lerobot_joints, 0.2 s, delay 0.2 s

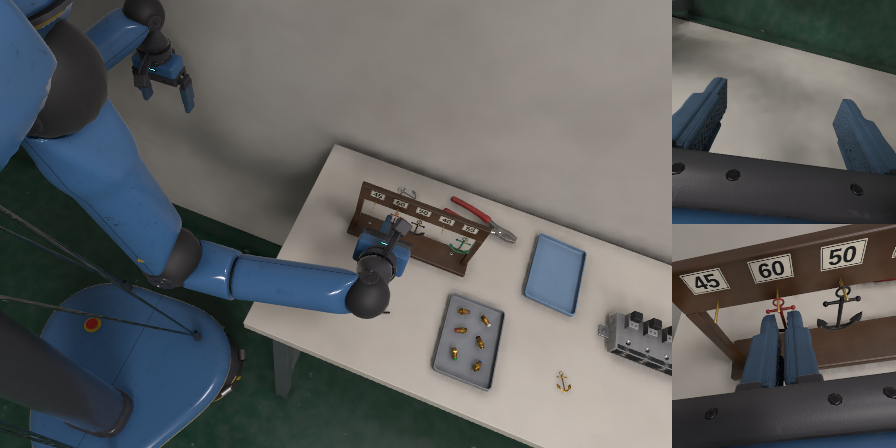R joints 82 2 95 64 -83 101, 334 -595 106, 91 -5 -42, -6 -100 0, 9. L joints -29 21 87 0 -108 29, 499 -18 73, 0 0 -100, 0 100 0, 94. Torso joints 695. Base. Camera -180 -559 898, 51 8 -85, 30 -95 10
{"right_j1.pos": 82.0, "right_j2.pos": 2.3, "right_j3.pos": 94.6, "right_j4.pos": 63.9, "right_j5.pos": -82.8, "right_j6.pos": 101.1, "right_grip.pos": 10, "left_j1.pos": -29.2, "left_j2.pos": 21.3, "left_j3.pos": 86.6, "left_j4.pos": 0.0, "left_j5.pos": -107.8, "left_j6.pos": 29.2, "left_grip.pos": 100, "t1.pos": 694.9, "forward.pos": 0.0, "left.pos": 0.0, "turn_left.pos": 0.0}

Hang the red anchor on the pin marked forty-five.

{"right_j1.pos": 82.0, "right_j2.pos": 2.3, "right_j3.pos": 94.5, "right_j4.pos": 63.9, "right_j5.pos": -82.8, "right_j6.pos": 101.0, "right_grip.pos": 1, "left_j1.pos": -29.2, "left_j2.pos": 21.3, "left_j3.pos": 86.6, "left_j4.pos": 0.0, "left_j5.pos": -107.8, "left_j6.pos": 29.2, "left_grip.pos": 100, "t1.pos": 694.9, "forward.pos": -0.2, "left.pos": -0.1, "turn_left.pos": 0.0}
